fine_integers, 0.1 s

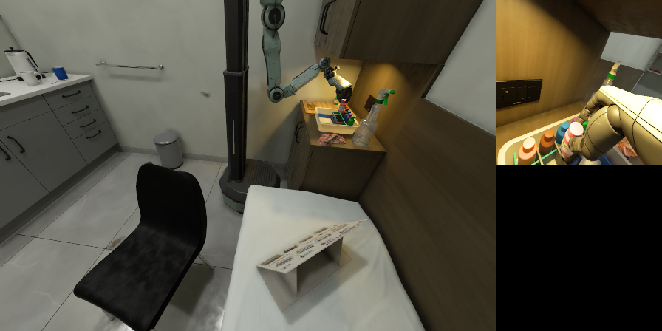R 590 8 989, 36 4 -93, 56 -81 18, 14, tips 19 32 148, 21 76 150, 8 54 76, -13 52 68. Base. Camera 164 -1278 1375, -11 78 -62, 99 17 3
58970,761,98867,28663,9357,5523,1411,1873,3165,14826,2070,7559,15014,827,5413,7557,-1346,5218,6760,0,0,0

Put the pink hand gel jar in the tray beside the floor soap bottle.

59008,-5298,98552,28812,8464,5290,52,2173,4665,14526,2260,6165,14611,823,5416,7547,-1345,5227,6762,-3,0,3
